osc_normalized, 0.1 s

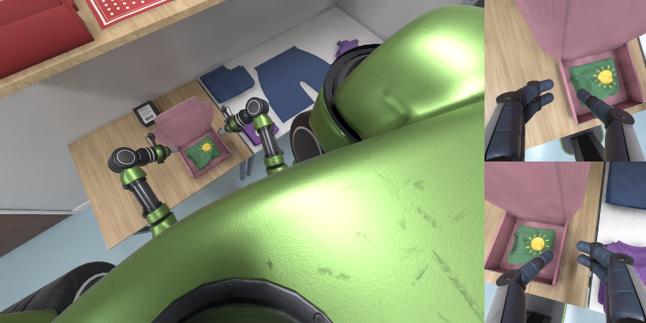R 470 -191 1001, 56 18 -81, 28 -96 -1, 35, tips 0 -27 146, 12 25 146, -12 26 146. L 502 97 998, 38 -17 -91, -33 -94 4, 34, tips 0 26 145, 12 -26 146, -12 -25 146. Base. Camera 75 -29 1709, 26 -18 -95, -56 -83 0

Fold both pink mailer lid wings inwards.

[0.043, -0.011, 0.021, -0.031, -0.012, 0.052, 0.45, 0.000, 0.000, 0.000, 0.000, 0.000, 0.000, 0.000, 0.000, 0.000, 0.015, 0.026, 0.026, 0.024, -0.050, -0.040, 0.46, 0.000, 0.000, 0.000, 0.000, 0.000, 0.000, 0.000, 0.000, 0.000, 0.000, 0.000, 0.000]
